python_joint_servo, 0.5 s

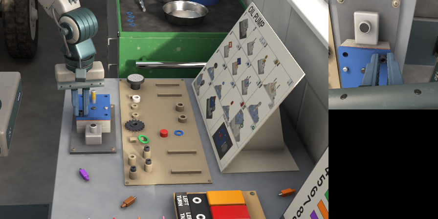R joints -6 10 -42 122 8 52 40, 378 -208 67, -1 0 -100, -99 -16 0, 12. Torso joints 422. Base. Camera 431 -1311 766, 12 84 -53, 99 -11 5
arm.servo_j([-0.097, 0.167, -0.736, 2.121, 0.142, 0.908, 0.690])
arm.gripper.move(0.012)
torso.move(0.422)
base.move(0.000, 0.000, 0.000)

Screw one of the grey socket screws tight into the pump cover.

arm.servo_j([-0.292, 0.206, -0.966, 2.122, 0.220, 0.912, 1.812])
arm.gripper.move(0.000)
